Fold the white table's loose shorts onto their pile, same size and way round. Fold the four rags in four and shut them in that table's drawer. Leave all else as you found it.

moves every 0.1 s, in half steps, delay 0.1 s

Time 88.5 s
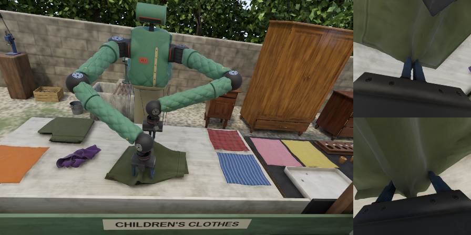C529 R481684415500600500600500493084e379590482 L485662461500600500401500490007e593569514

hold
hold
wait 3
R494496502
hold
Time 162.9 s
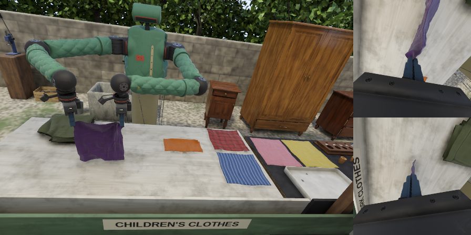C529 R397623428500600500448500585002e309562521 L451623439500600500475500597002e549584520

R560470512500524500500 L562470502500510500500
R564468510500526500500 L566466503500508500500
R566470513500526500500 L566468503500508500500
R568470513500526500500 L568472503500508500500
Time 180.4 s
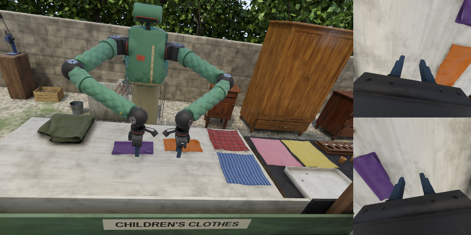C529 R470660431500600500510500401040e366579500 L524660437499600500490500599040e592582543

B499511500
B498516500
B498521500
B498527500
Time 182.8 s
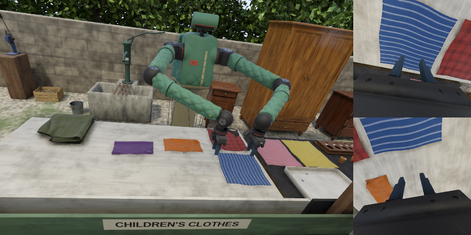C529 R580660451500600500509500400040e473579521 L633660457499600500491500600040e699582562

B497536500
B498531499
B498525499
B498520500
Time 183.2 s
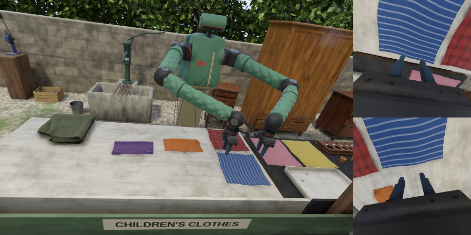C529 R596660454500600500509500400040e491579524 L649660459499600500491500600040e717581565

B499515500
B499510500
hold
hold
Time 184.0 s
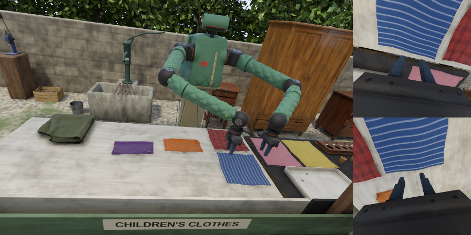C529 R600660455500600500509500400040e495579525 L653660460499600500491500600040e722581566

R500510502 L500510502
R498526502 L500526500
R498542502500502500500 L500542498500502500500
R500548502 L500548496
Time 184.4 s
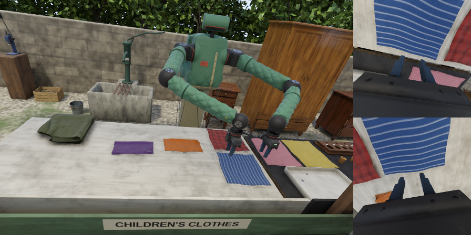C529 R600664455500600500509500400040e496581525 L654664460499600500491500600040e721583566

R500554502 L500552496500502498500
R500550500e536538502 L502550498
R500538502500502500500e532526502 L500540498
R498526504 L502526498
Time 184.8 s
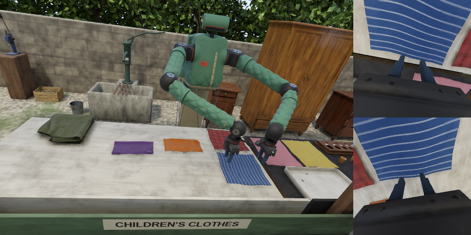C529 R600677454500600500508500400040e499588526 L654676458500600500492500600040e718590565

R498512502 L500512502
R498502502
L498496502
hold
L498498502500502500500
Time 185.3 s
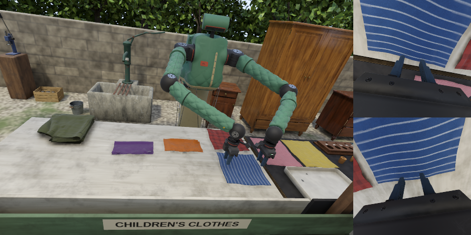C529 R600679455500600500508500400040e500589526 L654679459500600500492500600040e718591565

R498504500 L498502500e478506486
R498510500 L496510500
R498516502 L496516500
R498520502 L496522502
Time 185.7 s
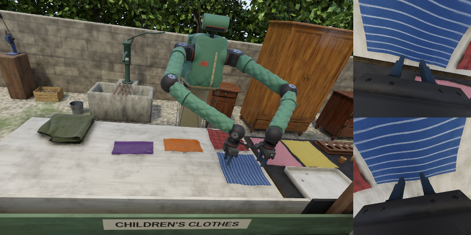C529 R600681454500600500508500400040e500590526 L654681458500600500493500600040e717592565

R498524502 L496520500
R496524502 L496520500
R496524502 L498522502
R498520502 L500522504
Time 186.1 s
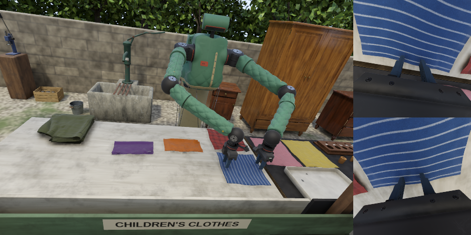C529 R600686454500600500507501400040e502594527 L654686458500600500493500600040e715595564

R498516502 L498518502
R498512502 L498512502
hold
hold
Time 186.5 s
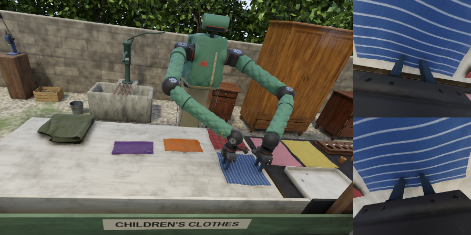C529 R600689454500600500508500400040e503595527 L654689458500600500493500600040e714596564

hold
R498506502500500500490 L498504502500500500491
R496504502500500500490
R496504502500500498490
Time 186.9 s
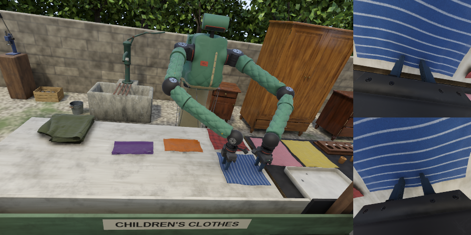C529 R600689454499600500508500400034e503596527 L654689458500600500493500600038e714596564

hold
R498504502500500500504 L498504502500500500503
hold
R496504502500500500490 L500504504500500500496
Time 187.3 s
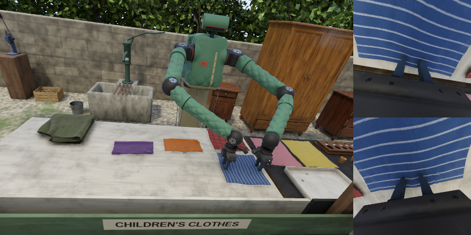C529 R600689454500600500508500400034e503596527 L654689458500600500493500600034e714596564

R496504502500500500490
R496504504500500500490
R496504504500500500504
R496504504500500500497 L500504502500500500492
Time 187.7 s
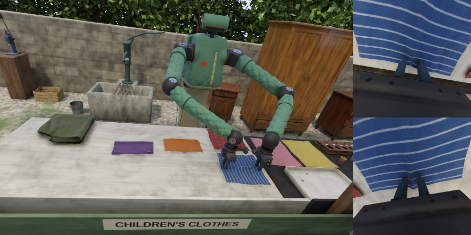C529 R600689454500600500508500400028e503596527 L654689458500600500493500600028e714596564

hold
hold
hold
hold
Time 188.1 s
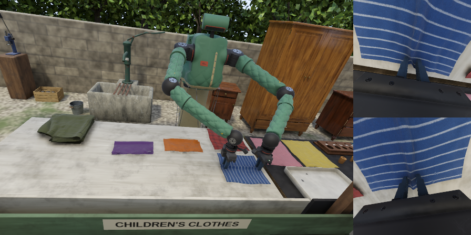C529 R600689454500600500508500400021e503596527 L654689458500600500493500600020e714596564

hold
R496504502500500500492 L500502504500500500494
R496502502
hold
L500502502
R496502502500500500493 L500502502500498498493
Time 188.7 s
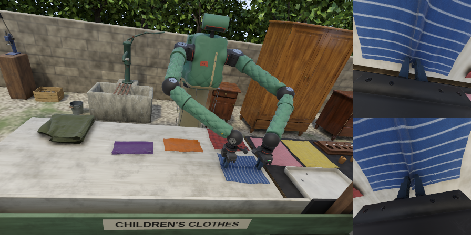C529 R600689454500600500508500400014e503596527 L654689458500600500493500600014e714596564

R496502502500500500493 L500502502500498498493
R496502502500500500495 L500502504500500500500
hold
hold
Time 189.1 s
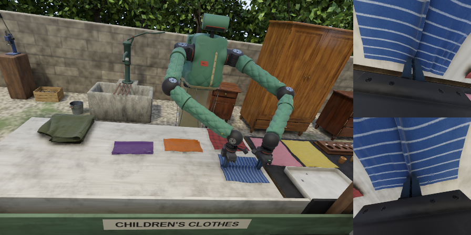C529 R600689454500600500508500400002e503596527 L654689458500600500493500600005e714596564

L500502502500500500495
hold
hold
hold
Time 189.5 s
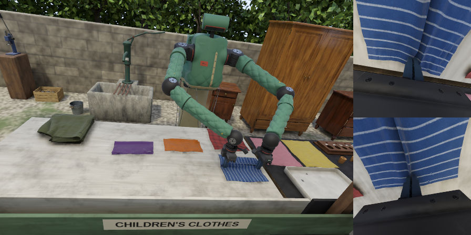C529 R600689454500600500508500400002e503596527 L654689458500600500493500600002e714596564

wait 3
R494484502 L502484504
R496464502e508488496 L502464502e490488490
R496444502e506476494 L500444500e492478488
R496434502e508476494 L498432502e492476488
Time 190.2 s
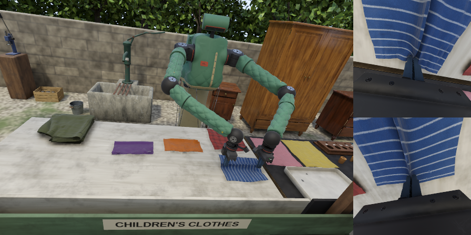C529 R600685454500600500508500400002e501594527 L654685458499600500493500600002e715594565

R496428498e508476496 L498428502
R496432496500500500500e514480494 L498430496
R494436486e518482494 L496436490500498498500
R492440478500498500500e522480494 L494438482
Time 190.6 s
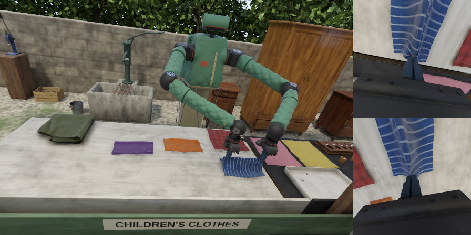C529 R600669452500600500508500400002e498584525 L654669456500600499492501600002e718586564

R492442470 L494442474502498500500
R490442464500498500500 L492440466500498500500
R488444458 L490444462
R488446454500498500500 L490448460500498498500
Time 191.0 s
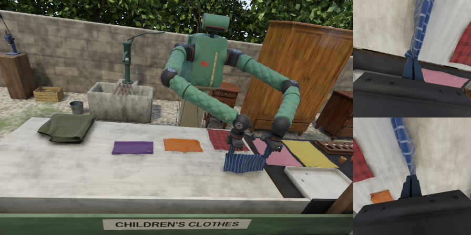C529 R598659445500600500509500400002e499580524 L653659450499600500491500600002e715582561

R490458462 L492456464
R492470472 L494470474
R494484486498498502500 L496484488
hold
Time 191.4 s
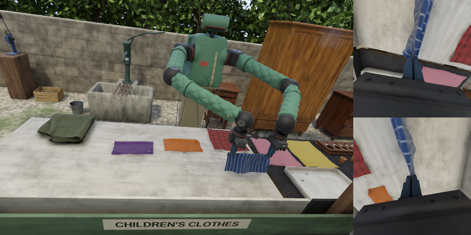C529 R597651437500600500510500401002e504576523 L651651443500600500490500600002e709579556

L500496502
hold
R496496502
hold
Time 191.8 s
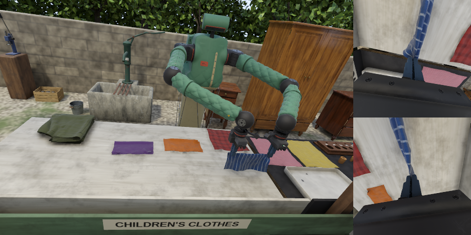C529 R597651437500600500511500401002e503576523 L651651443500600500490500600002e709579556

hold
hold
hold
hold
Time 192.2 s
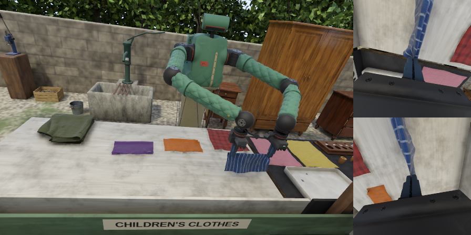C529 R597651437500600500511500401002e503576523 L651651443500600500490500600002e709579556

hold
hold
hold
hold
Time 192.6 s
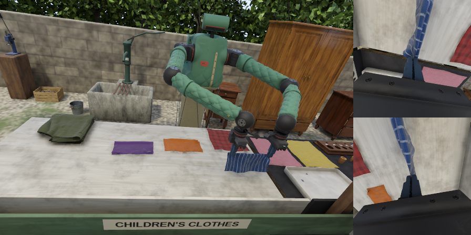C529 R597651437500600500511500401002e503576523 L651651443500600500490500600002e709579556

hold
hold
hold
hold
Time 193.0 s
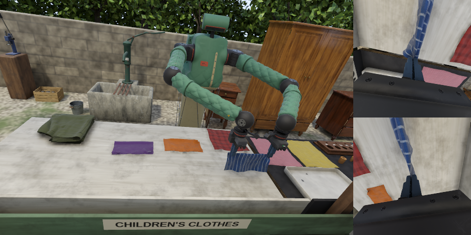C529 R597651437500600500511500401002e503576523 L651651443500600500490500600002e709579556

hold
hold
hold
hold
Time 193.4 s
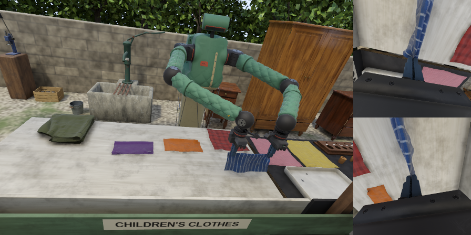C529 R597651437500600500511500401002e503576523 L651651443500600500490500600002e709579556

hold
hold
hold
hold
hold
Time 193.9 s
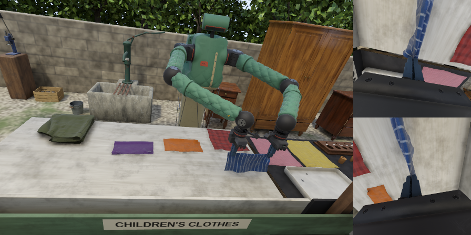C529 R597651437500600500511500401002e503576523 L651651443500600500490500600002e709579556

hold
R498504496492500498500 L500502496492500498500
R498512490482500498500 L500510490482500498500e490510494
R496518490474500498500 L500518492474500496500
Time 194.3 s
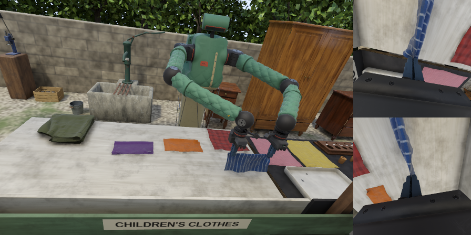C529 R597652436501600496511496401002e502576524 L651652442500600496490504599002e710579557

R496522494470500498500e490514504 L500522496468498496500
R496526508466500496500e478512504 L500526508466500496500
R496526522466500496500 L498528522468500496500
R494528538466500496500 L496530538466500496500
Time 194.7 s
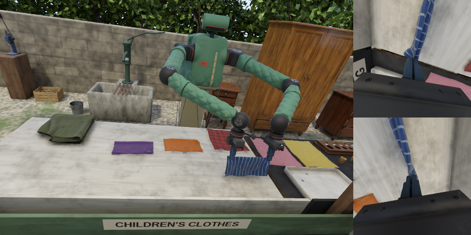C529 R597658436503596473510473404002e493576525 L651658442503597474490526596002e718581564

R492528546468500496500 L494528548466500496500
R492530552470500496500 L494528552470500496500
R492528550474500498500 L494528550474500498500
R492528548476500498500e488524506 L494526548476500498500
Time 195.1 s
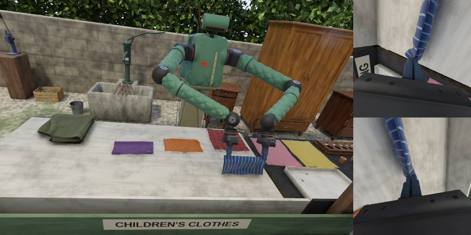C529 R596664446505588452509452413002e483579527 L650664451505588453491548587002e728586573

R494528548478500498500 L494528548476500496500
R492526548478500498500 L494526548476500496500
R492526546478500498500 L494526546478500498500
R492526548480502498500 L494526548482500498500e510532522
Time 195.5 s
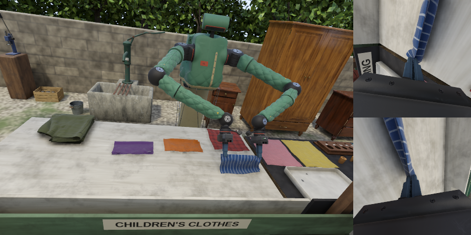C529 R595670455507579439509438422002e478584530 L649670461506578438492562578002e734593581

R492528548484502498500 L494526548484500498500
R494526544486500498500 L494526546486500498500
R494530546486500498500 L494530546486500498500
R492526546488500500500e504532506 L494528546486500498500
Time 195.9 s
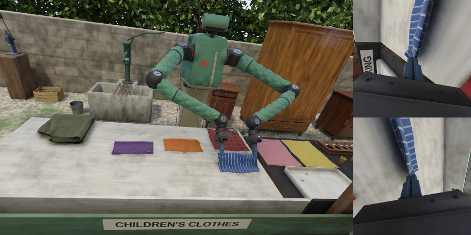C529 R594676465508571430507429430002e475592532 L648676471507571430493571571002e737599587

R492528548490500500500e502528506 L494526548488500498500
R492524546492500500500 L496524548492498498500
R492524546494500500500 L494524546494498498500
R494518536 L496518538e500516508
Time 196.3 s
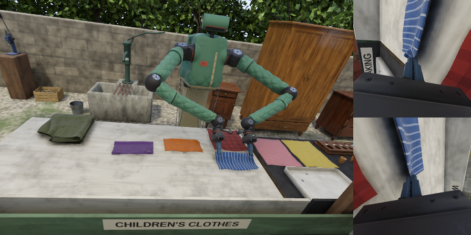C529 R593681474508566425507425434002e473595533 L647681479508566425493575566002e739603592

R494510526496500500500 L496510528498500500500e498508502
R496504514 L498504514
hold
hold
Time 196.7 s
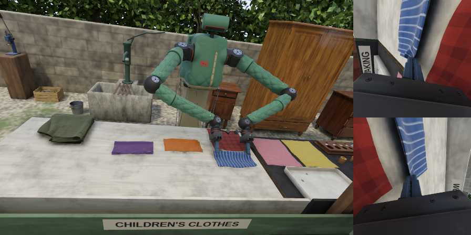C529 R592685480508564424507423436002e473599535 L647685485508564424493576564002e740605594

hold
hold
R496496502500502500518 L498494502500500498518
R496494502
R498496500500500500500
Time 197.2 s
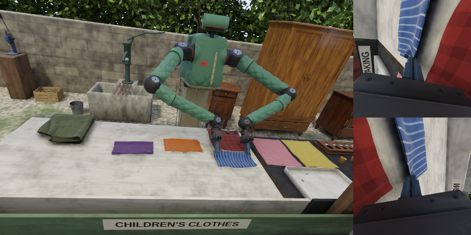C529 R592685480508564424507423436020e472599535 L647685485508565424494576564002e740605594

R498496500
R498496502
hold
hold
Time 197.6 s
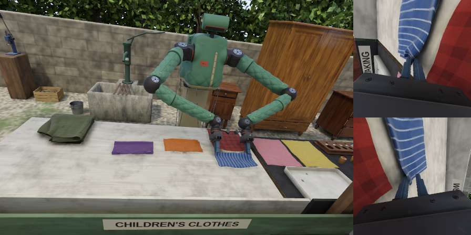C529 R592685479508564424507423436020e472599535 L647685485508565424494576564020e740605594

hold
hold
R498484516 L496482516
R496468534500500500505 L496466532500500500505
R494460550506500500500e492480498 L494458548504500502500
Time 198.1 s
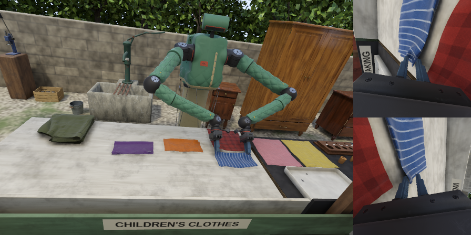C529 R592682483508564424507423436025e471598535 L647682488508565424494576564020e742604596

R494460558512500502504 L494460558512500502508
R496464562522500502500 L496464562522500502500
R496472562530500502503 L500470564530500502504
R498474562534500504500e498474494 L500474564534500502500
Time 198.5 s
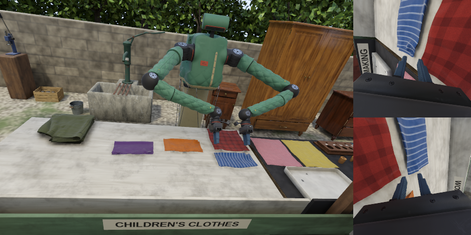C529 R591674496507575434508434425032e468592535 L646674501507575434492566575032e747597599

R502478560534500504503e506476492 L502478562534500504503e510464498
R504482562534500504500e506482494 L504484560534500504500e510466498
R502490558534500504500e506492496 L502490556534500504500
R500494554534502502500e506498498 L500494554534500502500
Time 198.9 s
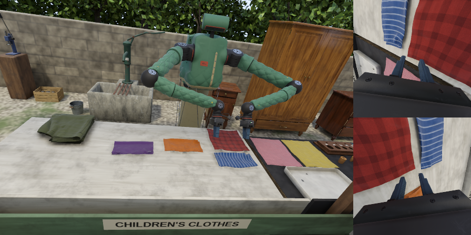C529 R592671508505589455510455411035e468588534 L647671514504589455491546589035e750590601

R500500550534502502503e508504498 L500500550534500502503
R498508548532500504500e510508498 L498508546534502502500
R500512546532500504500e510512498 L498514544534502504500
R500520546534502502500e512518500 L498520544536502504500
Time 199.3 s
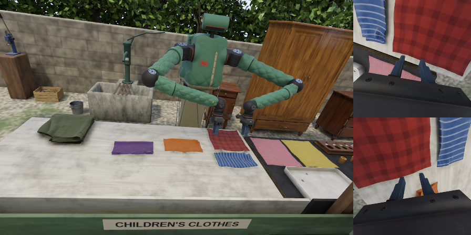C529 R592673519502598478510478403038e469589534 L647673524502598478491522597038e750588600

R500524542534502502500 L500522540534500502500
R498520530526502502500 L498520530526500502500
R498516522518500502503 L498516522518500502503
R498508512510500500500 L496508512510502500500
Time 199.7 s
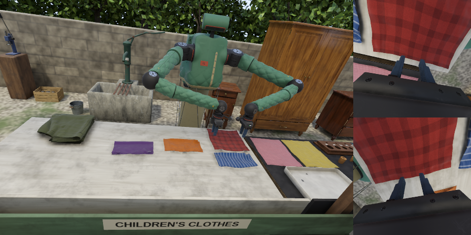C529 R592678525500600498509498400038e470592534 L647678531500600498491502600038e749589599

hold
L498496502500500500500
hold
hold
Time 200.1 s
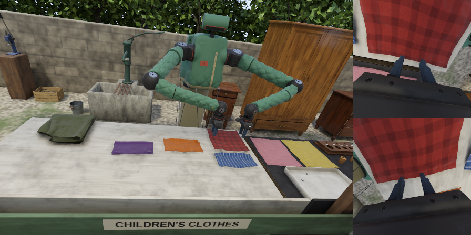C529 R592678526500600500509500400041e470593534 L647678531500600500492500600041e748589598

hold
R498498502
L498498502
R496500502 L498500500
hold
R498498502
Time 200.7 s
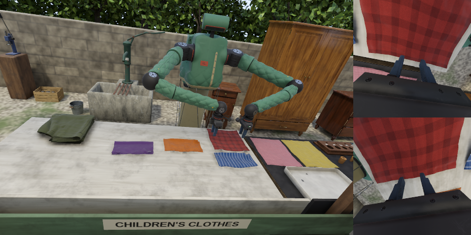C529 R592679526500600500509500400041e469593534 L647679531500600500492500600041e748589598

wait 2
R498504502 L498504504
R500512500 L498510504
R500518500 L500518504
R500522500 L500520502
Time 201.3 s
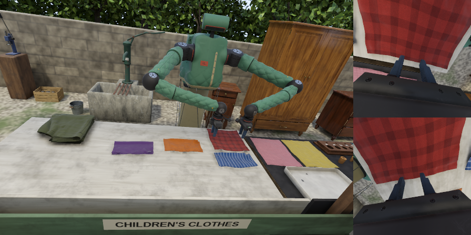C529 R592681526500600500509500400041e470595535 L647681531500600500492500600041e748590598

R500524500 L498522502
R500522500 L498522502
R498522500 L498524502
R498524502 L498522502
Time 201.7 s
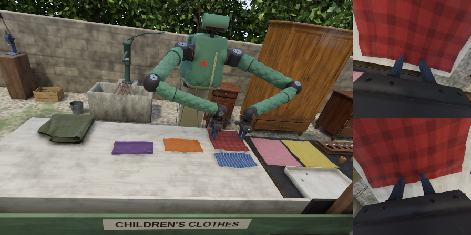C529 R593686525500600500509500400041e471597535 L647686531500600500492500600041e747592598

R498518502 L498516502
R500512502 L498512502
R498508502500500500497 L498506502500500500497
R498508500500500500496 L498506502500500500508
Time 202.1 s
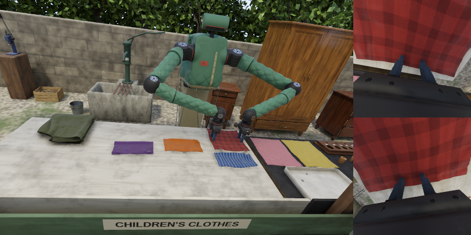C529 R593689525500600500509500400041e471599535 L647689531500600500492500600041e747594598

hold
R498508500500500500503
hold
hold
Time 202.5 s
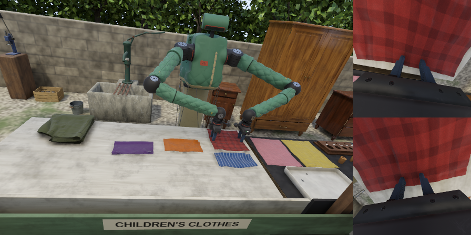C529 R593689525500600500509500400039e472599535 L647689531500600500492500600039e747594598

R498506502500500500490 L500506502500500500492
R498506502500500500490
R498506502500500500490
R498506502500500498504
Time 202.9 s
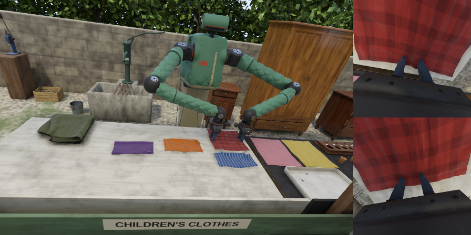C529 R593689525499600500509500400030e472599535 L647689531500600500492500600032e747594598

R498506504500500498497e504500498 L498504504500500500495
Re506500498
hold
hold
